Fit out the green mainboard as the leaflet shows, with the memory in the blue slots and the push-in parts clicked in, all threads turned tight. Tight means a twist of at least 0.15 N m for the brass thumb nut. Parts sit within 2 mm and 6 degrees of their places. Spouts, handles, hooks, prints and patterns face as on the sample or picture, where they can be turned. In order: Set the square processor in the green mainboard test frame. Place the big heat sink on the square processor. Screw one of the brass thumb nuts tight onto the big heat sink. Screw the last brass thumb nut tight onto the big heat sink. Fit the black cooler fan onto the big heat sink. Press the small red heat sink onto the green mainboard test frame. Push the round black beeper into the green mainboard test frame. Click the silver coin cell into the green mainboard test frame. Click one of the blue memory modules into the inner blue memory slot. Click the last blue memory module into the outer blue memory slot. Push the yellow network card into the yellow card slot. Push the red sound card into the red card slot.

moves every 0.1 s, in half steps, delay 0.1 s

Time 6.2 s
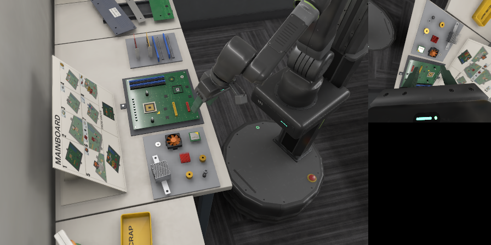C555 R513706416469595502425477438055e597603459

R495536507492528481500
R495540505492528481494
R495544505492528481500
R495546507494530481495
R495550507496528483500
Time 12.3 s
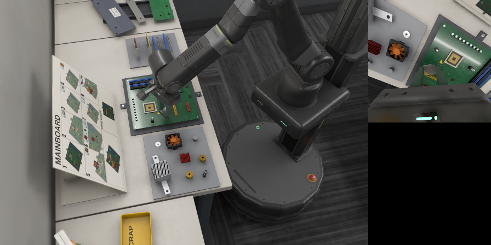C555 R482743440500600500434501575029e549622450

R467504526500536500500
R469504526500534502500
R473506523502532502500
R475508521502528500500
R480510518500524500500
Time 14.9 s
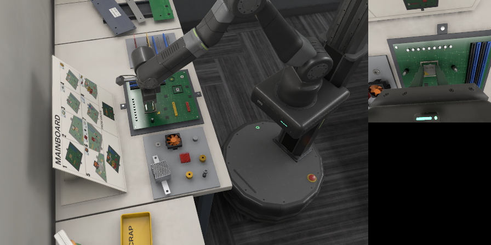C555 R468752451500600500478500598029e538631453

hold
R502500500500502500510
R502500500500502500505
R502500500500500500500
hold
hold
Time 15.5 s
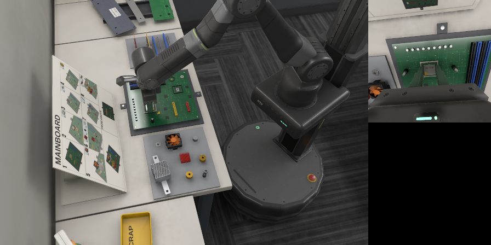C555 R468752451500600500478500598038e537631453

R502496500
R502492500
hold
hold
hold
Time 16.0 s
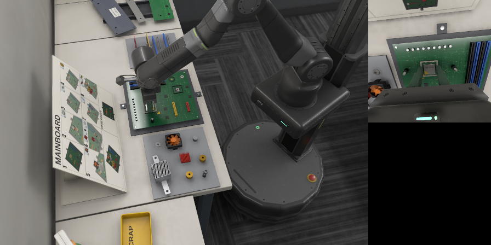C555 R468751451500600500478500598034e538631453

R502478496
R503456492500500500503
R507436477500498500500
R512428455500498500508
R517440430500496500500
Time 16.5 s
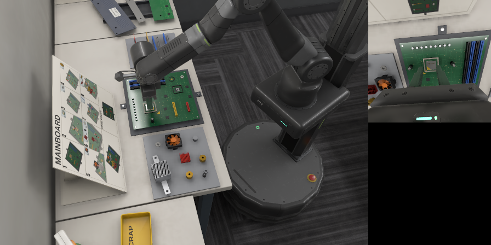C555 R469743449500600500478500598034e542627453

R519458412500494500508
R520478404500494500500
R522490400500496500506
R522498400500496500500
R522500400498494500505
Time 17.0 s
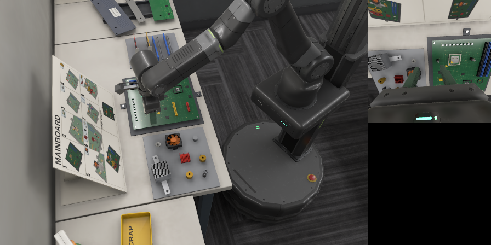C555 R474733422500600500473500596054e550625440

R520498400498494500500
R520498402500494500505
R519502410500494500500
R518504422498496500503
R516508435498496500500
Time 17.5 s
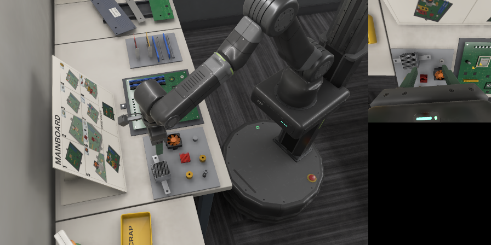C555 R479733397500600501468499595064e552628430

R513510447
R509514463
R505516474500498500500
R504514486
R503512494
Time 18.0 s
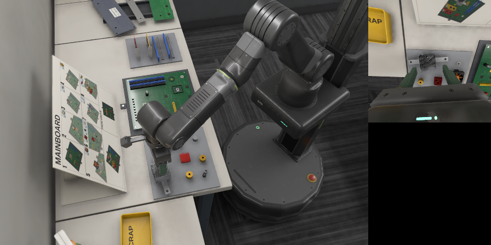C555 R481737384500600500466500594067e552633423

hold
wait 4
R502498502
hold
hold
R502514502
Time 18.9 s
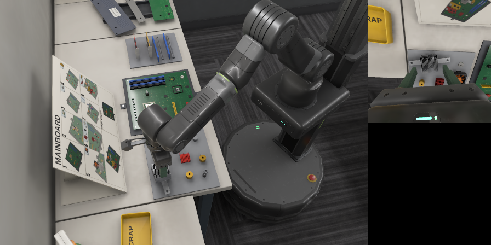C555 R482739383500600500466500594067e551633422

R502528502
R502534500
R504534500
R504530500
R502524502
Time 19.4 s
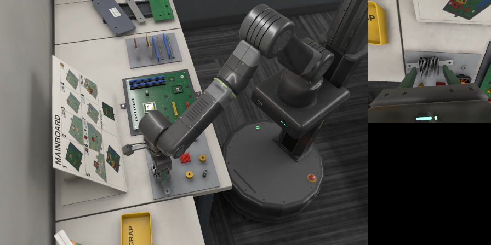C555 R482746383500600500466500594067e549636420

R500512502
hold
hold
R502498500500500500477
hold
hold
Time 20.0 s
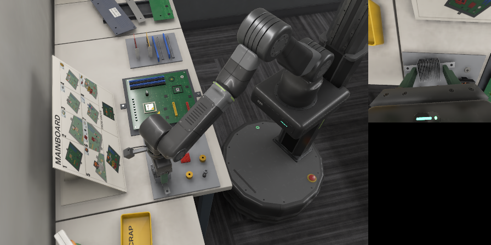C555 R482749383500600500466500594063e548638419

hold
hold
hold
hold
R502500502500500500490
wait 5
R502480502
R499460510
R494442532498502502500
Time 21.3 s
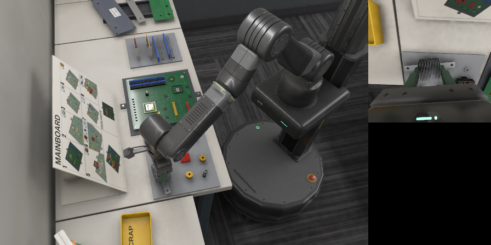C555 R482747383501600500466500594051e549636421

R491436555498504502500
R486450577500504500500
R483470591502504500500
R482486599502506500500
R482492600500506500500
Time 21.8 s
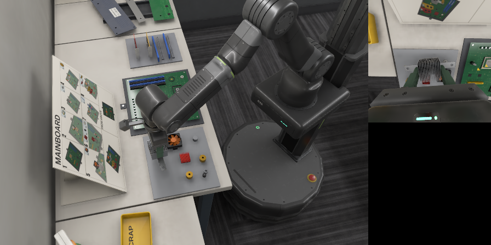C555 R478735400500600500469500595051e551628431

R482498599500504500500
R482498599500506500500
R482498599500506500500
R484498597502504500500
R485500587502504500500
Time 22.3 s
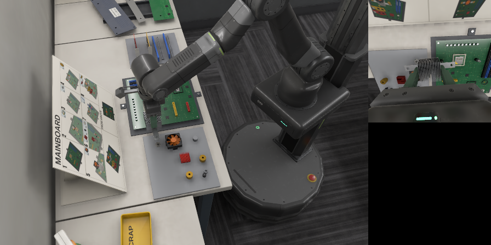C555 R473735427500600499474501597051e548625444

R486504577500504500500
R490508563500504500500
R492510551
R495512538502502500500
R497514526
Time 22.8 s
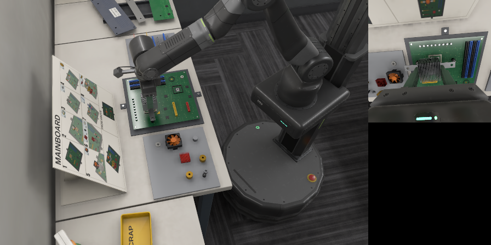C555 R469737447500600500477501597051e545625453

R501514512
R501510504
R502504502
hold
hold
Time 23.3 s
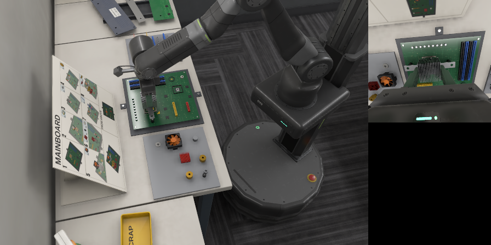C555 R468741451500600500478500598051e542627454

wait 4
R504496499
hold
hold
hold
R502506498
R502512498
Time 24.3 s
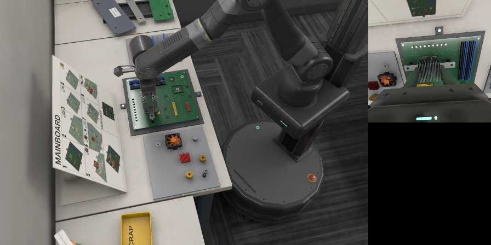C555 R468740451500600500478500598051e542627454

R502514498
R502512500
R504514500
R504512500
R502506500
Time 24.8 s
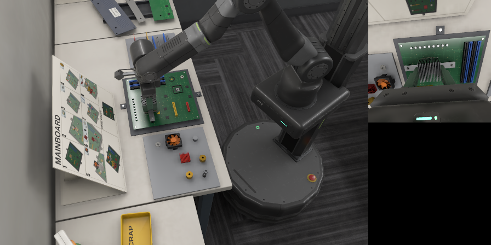C555 R468745451500600500478500598051e541628454

hold
hold
R502502498500500502510
hold
hold
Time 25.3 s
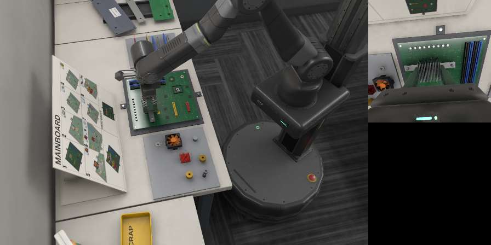C555 R468745451500600500478500597051e540628453

hold
R504498500
hold
hold
hold
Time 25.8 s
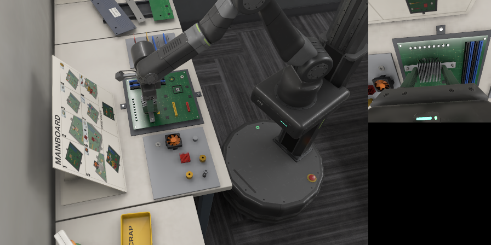C555 R468746451500600500478500597061e540628453

R502478500
R504456497500498500497
R518444472500488500500
R531444443500478500500
R542462425500470500500
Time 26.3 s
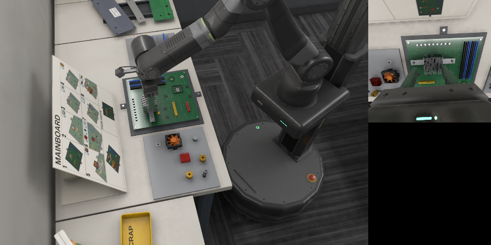C555 R472735445500600500469500595060e548623452

R547482417500464500491
R547492413500462500500
R547496413500462500497
R547498413498462500500
R547498413498462498496
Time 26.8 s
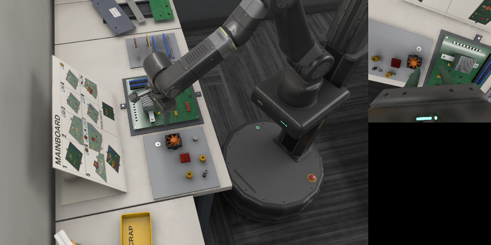C555 R483733423499600500441499580048e555620444

R549498413500462498500
R549500413500464500497
R547500415498464500500
R545502415498462500497
R544508421500466500500
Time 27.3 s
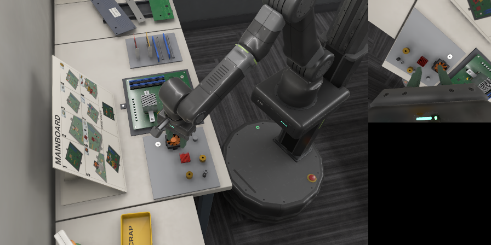C555 R497733396500600500414500551038e563620432

R539514430500470500500
R531522443498474500500
R523530457498480500500
R515532474500488500500
R510528487500494500497
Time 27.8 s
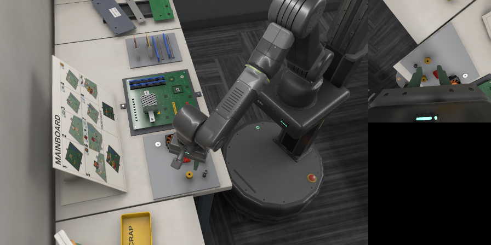C555 R505740382500600500405500531038e565624423

R504522497
R502514500
R502506500
hold
hold
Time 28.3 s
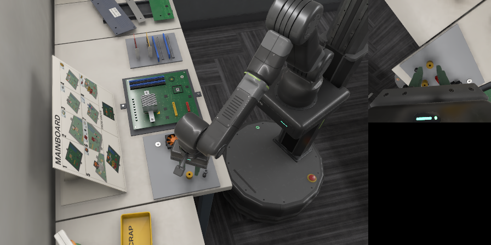C555 R505744381500600500405500530035e564626421

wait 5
R500500504
hold
hold
hold
R502504502500492500500
R502512502500484500500
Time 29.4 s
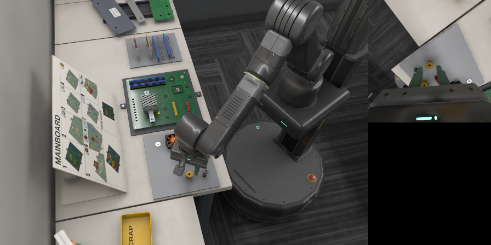C555 R505744381500600500404500527035e563626421

R500520500500480500500
R500526500498478500500
R500532500498484502500
R502530502
R502518502
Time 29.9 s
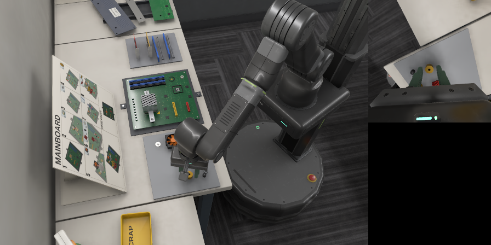C555 R505751381500600500401500513035e561629419

R502504502500500500500
hold
R502498500500500500480
hold
hold
hold
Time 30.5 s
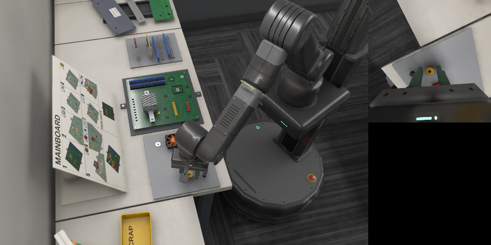C555 R505753381500600500401500513035e561630418

hold
hold
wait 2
R500480504500500500490
R497458508500496500500
R487442527500488500500
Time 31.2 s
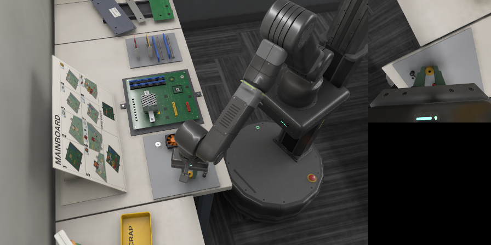C555 R505751381500600500401500513021e561629419

R474438547500480500500
R462450564500472500500
R456468575500466500500
R454486579500464500500
R454494579502464500500
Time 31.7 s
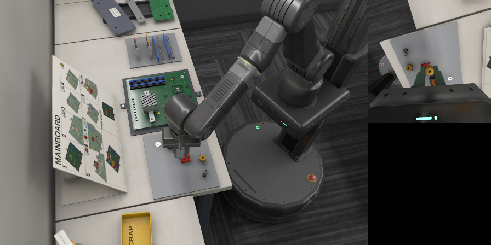C555 R495738397500600499401500488020e560622432

R454498579502464500500
R454498577500466502500
R454498577500466502500
R456500575500466500500
R459502568500468500500
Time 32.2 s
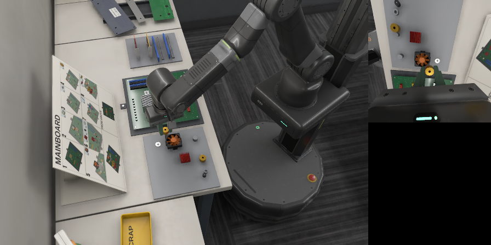C555 R482738418500600500411500455020e552623441

R466504560502472502500
R472508551502476502500
R477510541500480500500
R482512532500486500500
R489514523500490500500
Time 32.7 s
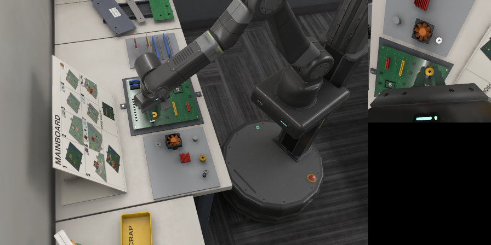C555 R474740432500600500423500436020e547625446

R494512513500494500500
R499508506
R502504502
hold
hold
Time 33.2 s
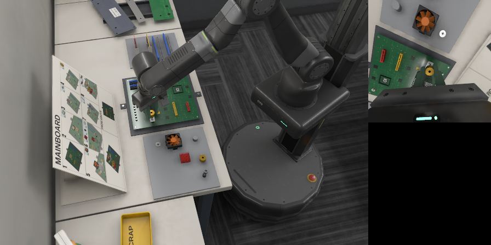C555 R472743436500600500426500433020e544627447

hold
hold
R502498498
hold
R504498499
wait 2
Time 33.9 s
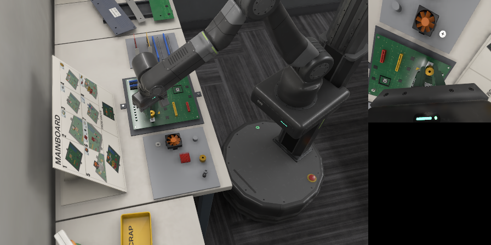C555 R472743435500600500426500433020e544627446

hold
R502504500
R502512500
R502514500
R502512500500498502500
R502506500
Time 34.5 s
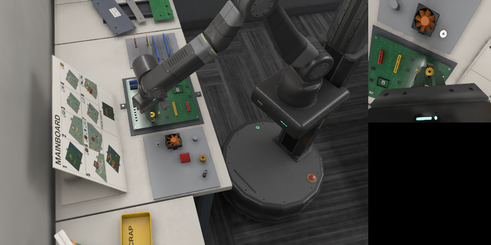C555 R472746435500600500426500433020e543628446

hold
hold
R502500500500546500500
R502500500500590500500
R502500500500604500500
R502500500500606500500
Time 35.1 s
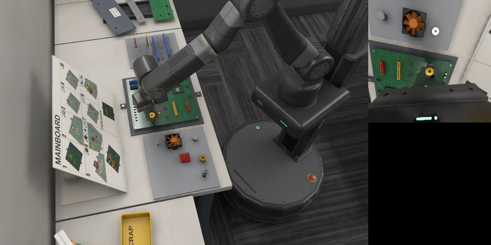C555 R472746435500600500408500460020e543628446

R502500500500604500500
R502500500500604500500
R502500500500606500500
R502500500500606500500
R502500500500604500500
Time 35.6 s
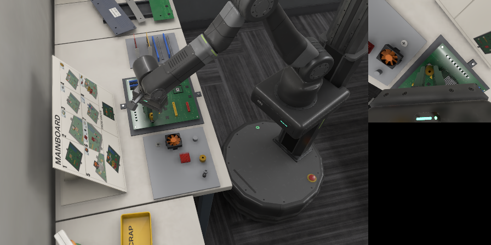C555 R472746435500600500424500565020e543628446

R502500500500604500500
R502500498498606500500
R502500498498606500500
R502500498500604500500
R502500500500604500500
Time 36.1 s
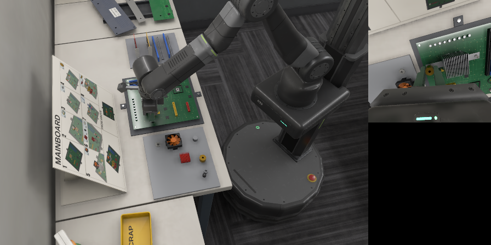C555 R472746435500600500505500600020e543629446

R502500500498606500500
R502500500498606500500
R502500498500606500500
R502500498500606500500
R502500498498604502500
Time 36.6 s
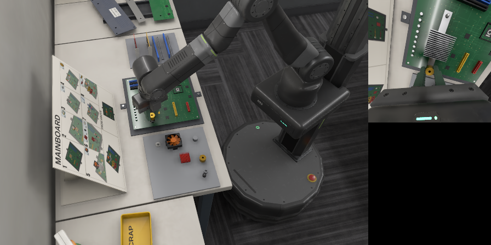C555 R472746435500600500587500549020e543629446

R502500498498604502500
R502500498500606500500
R502500498500606500500
R502500498500604502500
R502500498500598502500
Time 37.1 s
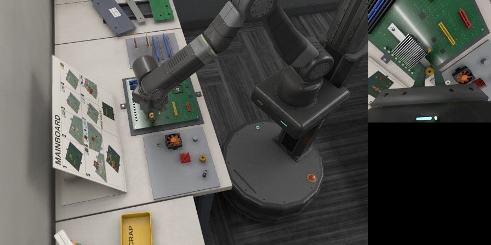C555 R472746435500600500588500452020e543629446

R502500498500560500500
R502500498500520500500
hold
hold
R502500498500498502510
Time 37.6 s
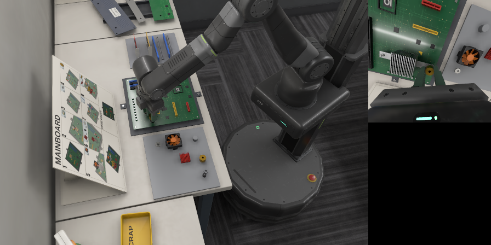C555 R472746435500600500556500417020e543629446

hold
hold
hold
R502498500500492500500
R502496502500456500500
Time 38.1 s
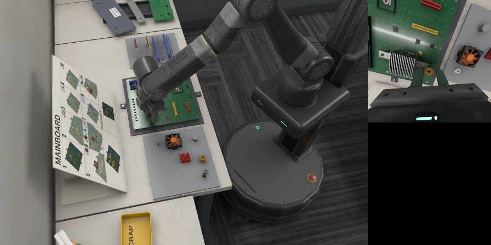C555 R472747435500600500556500417030e543629446

R502498502500418500500
R502498500500402500500
R502498500500398500500
R502498500500398500500
R502498500500398500500
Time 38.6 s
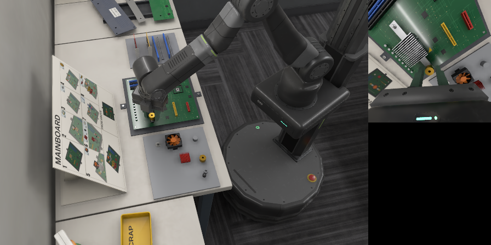C555 R472746435500600500597500475030e543629446

R502498500500398500500
R502498500500398500500
R502498500500398500500
R502498500500398500500
R502498500500398500500
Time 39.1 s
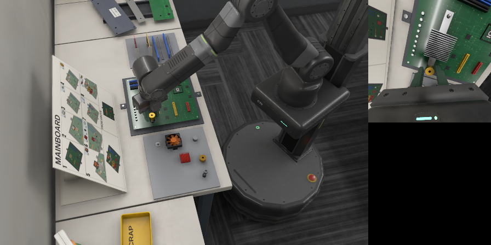C555 R472746435500600500574500567030e543629446

R502498500500398500500
R502498500500398500500
R502500500500398500500
R504500500500400500500
R504498499500400500500
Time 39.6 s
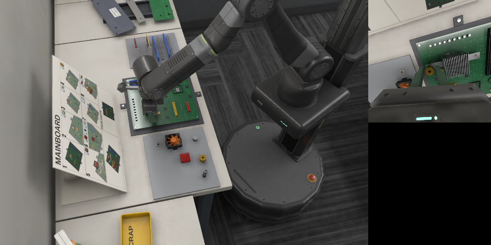C555 R472746435500600500485500599030e543629446

R502496498500398500500
R502498500500398500500
R502500500500398502500
R502498500500398502500
R502498500500398500500
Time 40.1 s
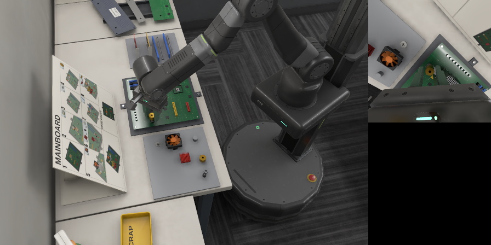C555 R472746435500600500410500543030e543629446

R502498500500398500500
R502498500500398500500
R502498500500398502500
R502498500500398502500
R502498500502398500500
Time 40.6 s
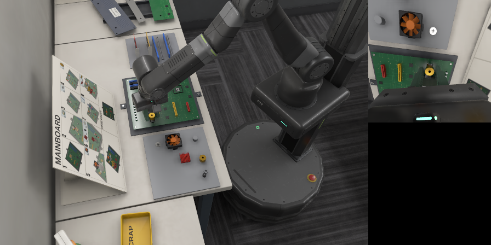C555 R472746435500600499414500449030e543628446

R502498500502398500500
R502500500500406500500
R502498500500442500500
R502498500500480500500
hold
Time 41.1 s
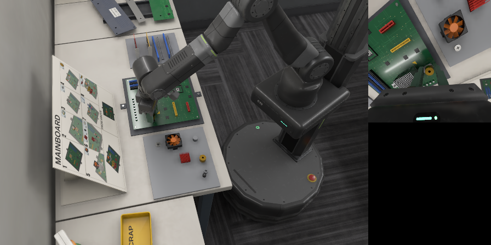C555 R472746435500600500480500402030e543629446

R502498500500500500484
hold
hold
hold
hold
hold
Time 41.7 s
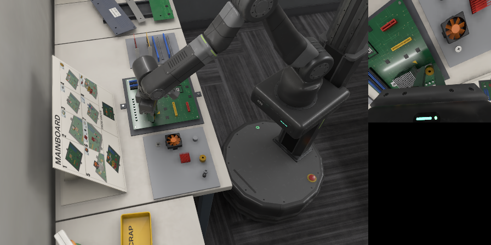C555 R472746435500600500482500402021e543629446

R502498500498508502500
R502498500498544502500
R502498500500582500490
R502498498500598500500
R502498498500602500500
